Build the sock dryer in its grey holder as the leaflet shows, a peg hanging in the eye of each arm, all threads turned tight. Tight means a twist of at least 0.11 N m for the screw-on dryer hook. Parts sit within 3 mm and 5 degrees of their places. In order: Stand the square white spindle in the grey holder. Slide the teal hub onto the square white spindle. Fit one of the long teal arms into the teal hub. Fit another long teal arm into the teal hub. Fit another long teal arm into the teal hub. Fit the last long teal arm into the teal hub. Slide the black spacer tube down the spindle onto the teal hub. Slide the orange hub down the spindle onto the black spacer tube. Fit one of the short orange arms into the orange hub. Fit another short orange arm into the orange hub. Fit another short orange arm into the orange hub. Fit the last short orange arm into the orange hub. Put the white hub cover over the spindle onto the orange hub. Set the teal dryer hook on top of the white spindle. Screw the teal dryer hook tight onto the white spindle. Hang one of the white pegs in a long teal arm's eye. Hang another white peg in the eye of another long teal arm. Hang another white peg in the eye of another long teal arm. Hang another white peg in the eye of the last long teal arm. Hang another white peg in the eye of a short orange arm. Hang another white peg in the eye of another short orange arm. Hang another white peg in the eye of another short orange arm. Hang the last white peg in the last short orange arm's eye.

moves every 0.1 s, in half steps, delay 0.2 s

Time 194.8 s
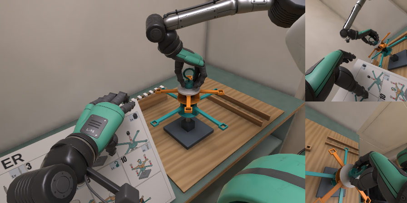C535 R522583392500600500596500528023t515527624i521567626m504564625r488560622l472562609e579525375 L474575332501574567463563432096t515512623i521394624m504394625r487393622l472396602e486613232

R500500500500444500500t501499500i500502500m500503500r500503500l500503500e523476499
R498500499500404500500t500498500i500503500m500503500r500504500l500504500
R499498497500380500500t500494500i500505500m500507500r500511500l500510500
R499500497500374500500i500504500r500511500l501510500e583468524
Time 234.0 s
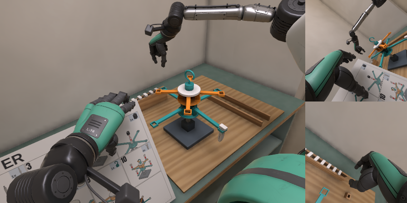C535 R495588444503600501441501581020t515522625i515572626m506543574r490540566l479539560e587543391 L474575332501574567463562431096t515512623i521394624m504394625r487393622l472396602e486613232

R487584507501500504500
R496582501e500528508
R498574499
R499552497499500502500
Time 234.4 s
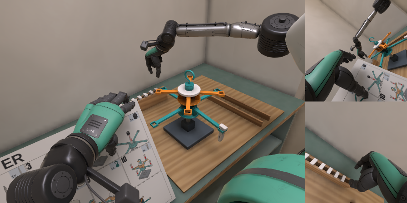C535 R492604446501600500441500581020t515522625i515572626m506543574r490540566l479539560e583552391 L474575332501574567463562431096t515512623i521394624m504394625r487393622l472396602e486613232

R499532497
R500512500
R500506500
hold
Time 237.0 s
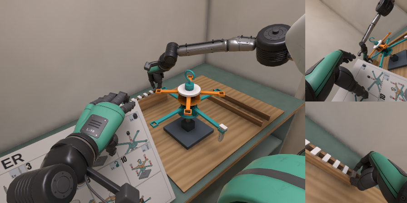C535 R492620446500600500442500581009t515529624i515562625m506544571r490540563l479539557e584558392 L474575332501574567463562431096t515512623i521394624m504394625r487393622l472396602e486613232

R500452500r500500497l500500498
R501446498m500500497r500500497l500500498
R501446498
R498444499m500500497r500501497l500501498e496472492
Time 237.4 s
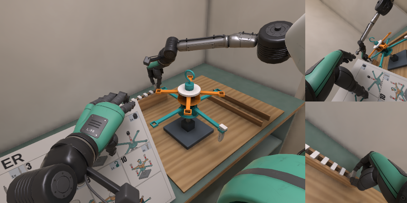C535 R492612446500600500442500581009t515528624i515561625m506544568r490540560l479540554e584555392 L474575332501574567463563431096t515512623i521394624m504394625r487393622l472396602e486613232

R502444494
R505438485m500500497l500501498
R513436464498502499500
R519430441498504499500m500501498r499501499l500501499
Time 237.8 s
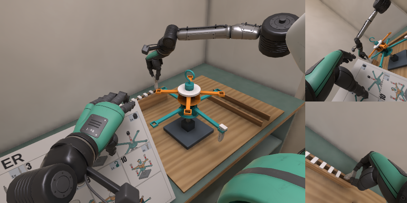C535 R492601445500600500442500581009t515528624i515561625m506544565r490541557l478541552e585549392 L474575332501574567463563431096t515512623i521394624m504394625r487393622l472396602e486613232

R527432422
R530438413e549438499
R527456420498502499500
R521478440499504497500
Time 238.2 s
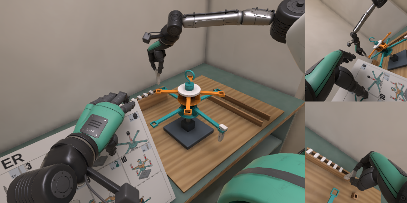C535 R497587431500600500443500582010t515528624i515561625m506545563r490542556l478542551e594538393 L474575332501574567463563431096t515512623i521394624m504394625r487393622l472396602e486613232

R513496464
R507508485
R501512496
hold
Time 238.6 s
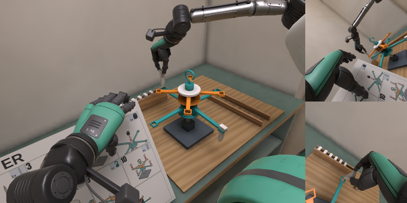C535 R500585423500600500445500583010t515528624i515561625m506545563r490542556l478542551e598534392 L474575332501574567463563431096t515512623i521394624m504394625r487393622l472396602e486614232

hold
R501500498
hold
hold
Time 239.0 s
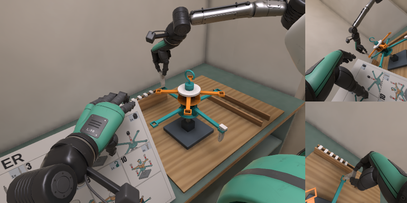C535 R500586423501600500444501583010t515528624i515561625m506545563r490542556l478542551e598535392 L474575332501574567463562431096t515512623i521394624m504394625r487393622l472396602e486614232

hold
R504506501503500503500
R506514500505500506500
R504522499
R503526499502498501500
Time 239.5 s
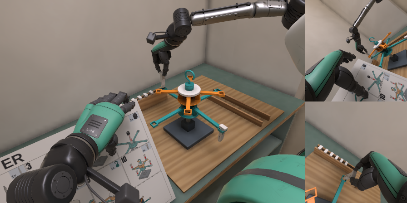C535 R500588423499600501444498583010t515528624i515561625m506545563r490542556l478542551e600535393 L474575332501574567463563431096t515512623i521394624m504394625r487393622l472396602e486614232

R497538497500496500500
R495548496500496500500
R497550497500496500500e494514505
R497542497500496500500
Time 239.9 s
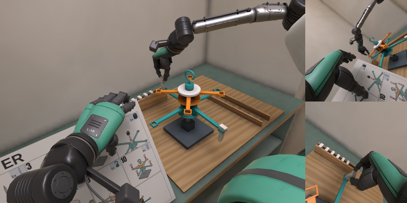C535 R500595422499600502443498582010t515528624i515561625m506545563r490542556l478542551e600538394 L474575332501574567463563431096t515512623i521394624m504394625r487393622l472396602e486614232

R499528497
R501518498
R500508500
hold
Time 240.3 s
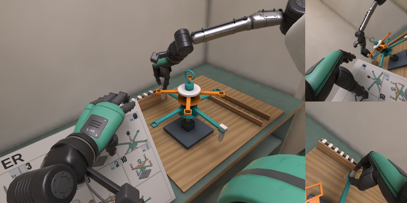C535 R499602422499600502441498581010t515528624i515561625m506545563r490542556l478542551e599540395 L474575332501574567463563431096t515512623i521394624m504394625r487393622l472396602e486614232

R500500500
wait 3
Rt501510498i502490497m500500499r500501499
Rt501505499i501496499r500501500
Rt500499500i500501500m500500501r500499500
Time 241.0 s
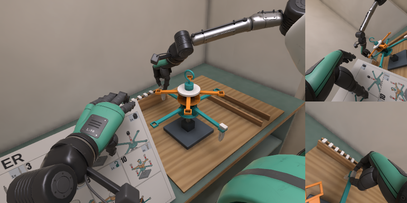C535 R499602422499600502441498581010t515528624i515561625m506545563r490542556l478542551e599540395 L474575332501574567463562431096t515512623i521394624m504394625r487393622l472396602e486614232

Rm500500501r500499500
Rt500498500i500501500
Rt500498500i500502500
Rt500496500i500504500
